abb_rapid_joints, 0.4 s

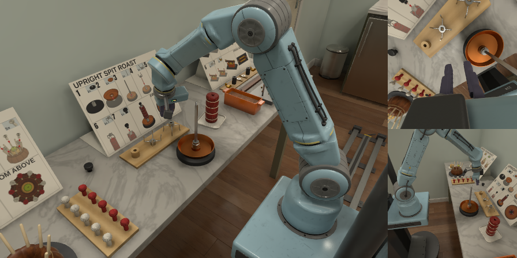R joints -22 26 -19 104 -11 47 21, 577 46 199, 20 -11 -97, -47 -89 0, 20. Torso joints 535. Base. Camera 5 611 722, 49 -63 -60, -78 -62 1
MoveAbsJ [-22.0,25.9,-18.8,103.9,-11.2,46.8,20.5], vmax, fine, tool0;
g_MoveTo 20.4;
Set_torso [535.3];
Set_base [0.0,0.0,0.0];

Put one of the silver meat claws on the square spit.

MoveAbsJ [-32.0,38.3,-26.8,101.1,-8.8,36.8,44.8], vmax, fine, tool0;
